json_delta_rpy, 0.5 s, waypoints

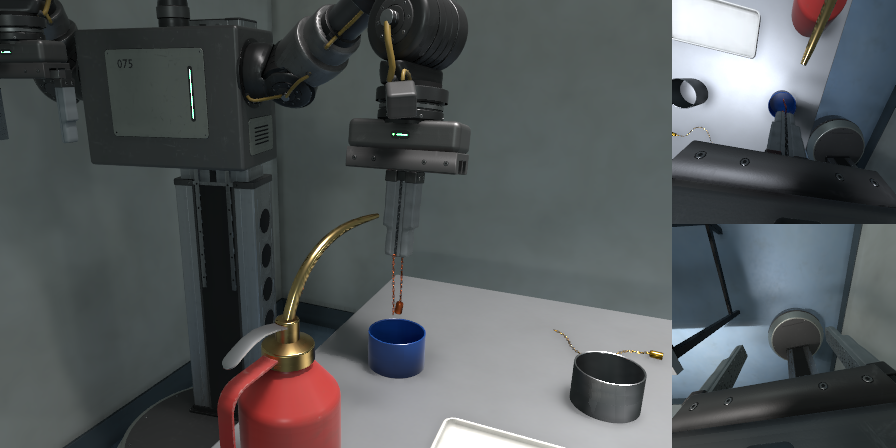R 457 15 223, 0 0 -100, 0 -100 0, 110. L 559 550 136, 17 -3 -99, -19 -98 0, 1. Camera 1070 630 302, -92 -27 -27, -27 96 -1

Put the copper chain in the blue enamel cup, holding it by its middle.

{"left": {"position": {"x": 0.3, "y": 0.2, "z": -56.0}, "rotation": {"roll": -0.1, "pitch": 0.0, "yaw": 0.0}, "grip": 0.00}}
